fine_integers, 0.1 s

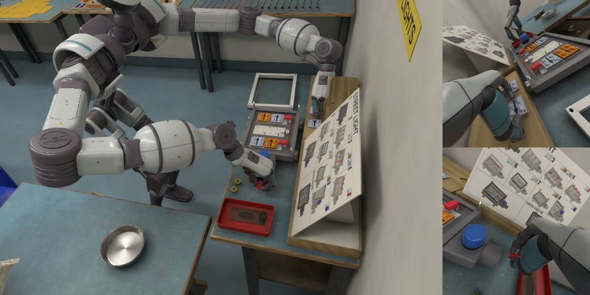R 752 -265 876, 0 0 -100, 100 4 0, 8, tips 22 43 153, 34 72 155, 9 72 154. L 852 193 858, 0 -1 -100, -15 99 -1, 26, tips 24 -26 134, 25 -90 136, 9 -55 81. Base. Camera 995 -906 1769, -35 61 -71, 91 39 -12
75174,-26476,87587,21730,22681,-19,798,2205,4344,15286,3409,7151,15481,862,7213,15385,85210,19308,85767,-2362,31309,-205,2557,2411,-2608,13376,2468,-8960,13566,868,-5452,8085,0,0,0

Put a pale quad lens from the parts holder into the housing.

75140,-26484,87635,21731,22681,-16,0,2564,6884,14282,3090,5568,14876,786,6148,14844,85211,19308,87967,-2365,31304,-203,1075,2428,-3398,13163,2576,-8164,13334,868,-5552,7885,-10,10,3
